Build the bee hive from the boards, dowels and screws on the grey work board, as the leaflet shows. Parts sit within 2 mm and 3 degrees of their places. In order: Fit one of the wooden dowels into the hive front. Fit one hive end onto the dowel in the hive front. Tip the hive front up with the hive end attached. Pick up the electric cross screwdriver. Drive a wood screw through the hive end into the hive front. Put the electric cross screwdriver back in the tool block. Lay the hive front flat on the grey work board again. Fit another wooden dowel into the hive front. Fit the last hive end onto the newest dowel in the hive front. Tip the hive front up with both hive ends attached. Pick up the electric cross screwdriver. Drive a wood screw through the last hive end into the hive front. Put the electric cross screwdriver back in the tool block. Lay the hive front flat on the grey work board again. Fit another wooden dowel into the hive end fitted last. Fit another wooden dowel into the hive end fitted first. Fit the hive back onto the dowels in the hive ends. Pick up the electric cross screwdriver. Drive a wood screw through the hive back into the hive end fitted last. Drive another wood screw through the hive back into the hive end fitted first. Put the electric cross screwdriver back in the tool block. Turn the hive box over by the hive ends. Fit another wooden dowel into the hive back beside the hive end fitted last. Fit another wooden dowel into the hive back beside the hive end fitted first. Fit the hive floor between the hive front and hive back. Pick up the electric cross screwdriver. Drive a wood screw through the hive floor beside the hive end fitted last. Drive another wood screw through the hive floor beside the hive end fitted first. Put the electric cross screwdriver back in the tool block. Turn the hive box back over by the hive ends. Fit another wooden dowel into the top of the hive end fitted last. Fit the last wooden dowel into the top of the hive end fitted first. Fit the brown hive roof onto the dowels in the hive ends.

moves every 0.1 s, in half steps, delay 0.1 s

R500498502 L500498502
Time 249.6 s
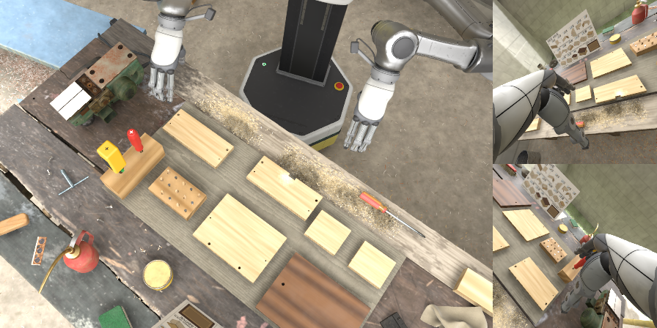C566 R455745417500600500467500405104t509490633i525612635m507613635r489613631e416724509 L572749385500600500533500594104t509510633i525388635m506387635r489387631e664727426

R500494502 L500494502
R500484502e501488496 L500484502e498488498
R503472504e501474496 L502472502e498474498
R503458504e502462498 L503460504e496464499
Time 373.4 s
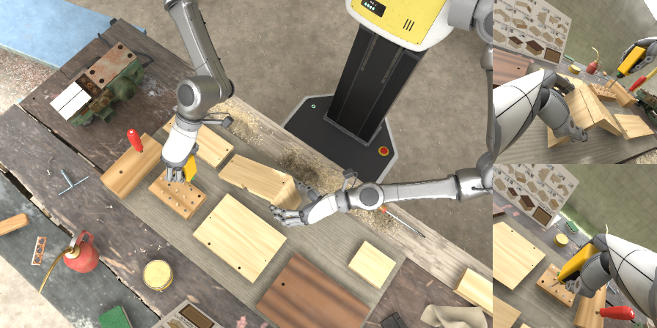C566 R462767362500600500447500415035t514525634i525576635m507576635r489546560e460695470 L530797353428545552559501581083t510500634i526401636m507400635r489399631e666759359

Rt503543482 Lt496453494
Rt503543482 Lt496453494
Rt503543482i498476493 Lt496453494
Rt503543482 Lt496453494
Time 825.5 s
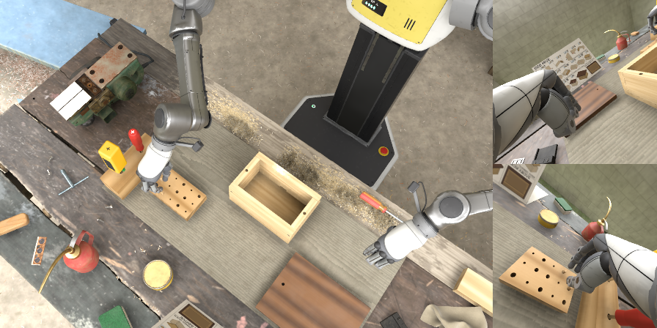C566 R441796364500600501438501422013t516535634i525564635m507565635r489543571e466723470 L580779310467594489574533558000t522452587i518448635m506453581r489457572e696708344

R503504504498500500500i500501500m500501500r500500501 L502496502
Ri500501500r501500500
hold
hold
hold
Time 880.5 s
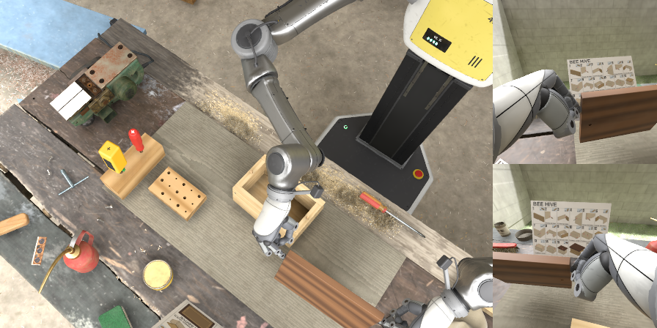C566 R523761310537584461427501432000t523548586i518558636m507547581r489543571e504725437 L577762268436577506544529585000t522453587i519453633m506453581r489457572e705721308

R461488554i502486495 L425488576i500501500e439520494
R461494554i503485495 L425492576
R463494553i502488496 L427494576i500501500
R463494553i502490496 L427496576i501503499
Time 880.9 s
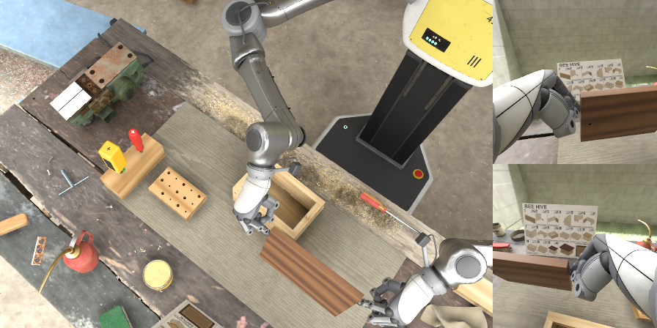C566 R510760322538584461427501432000t523548587i519549634m507547581r489543571e499722451 L564760281437577507544529585000t522453587i518447635m506453581r489457572e695725307

R461494554 L427496576e426526504
R460496552i502491496 L428494578e424524506
R460494552 L428494578e424522508
R462494551 L428494578i501506498e423524512
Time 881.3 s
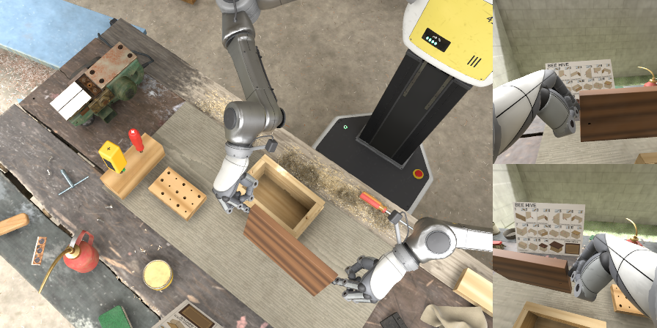C566 R498760336538584461427501431000t522547587i521543631m507547581r489543571e496717465 L551760293437577506544529585000t522452587i518444636m506453581r489457572e682729308

R464494549 L430496578i501507498e421522514
R464494549i500506504 L433494575i501508497e423520516
R470496548 L443494574i502509497e432518517
R482496545i499511506 L455494570e444516517
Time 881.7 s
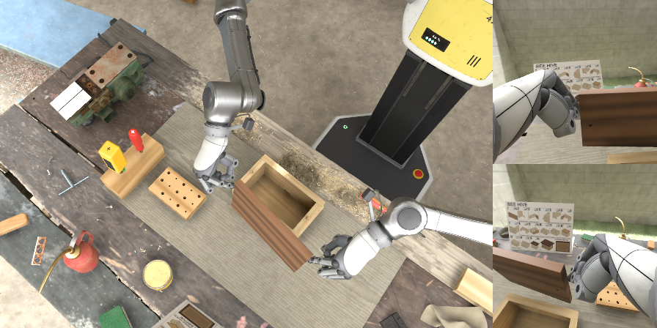C566 R488760347539584461428501430000t522546587i520535626m507547581r489543571e495712474 L540760304437577507544529585000t522452587i518443636m506453581r489457572e672732310

R503494536i497509504 L474494566i503514495e462516515
R520494530i496506502 L494494559i503515495e479514511
R538492525i496505501 L509494555i503516495e495514509
R548492524i496502500 L517494552i503515494e503510506
